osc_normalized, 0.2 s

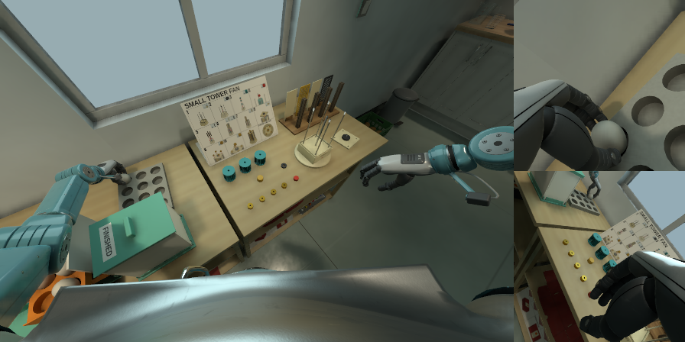R 341 -353 253, 3 2 -100, 51 86 3, 25, tips 15 27 125, 21 67 125, 5 67 125. L 546 557 48, 8 3 -100, -94 -32 -9, 35, tips 15 -22 124, 22 -72 125, 4 -71 126. Base. Head -3 55. Camera 110 -4 675, 57 -3 -82, -5 -100 0

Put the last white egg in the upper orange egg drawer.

[0.000, 0.000, 0.000, 0.000, 0.000, 0.000, 0.47, 0.000, 0.000, 0.000, 0.000, 0.000, 0.000, 0.000, 0.000, 0.000, 0.001, -0.002, 0.104, 0.000, 0.000, 0.000, 0.59, 0.000, 0.000, 0.000, -0.005, 0.008, -0.001, 0.000, 0.000, 0.000, 0.000, 0.000, 0.000, 0.000, 0.000]
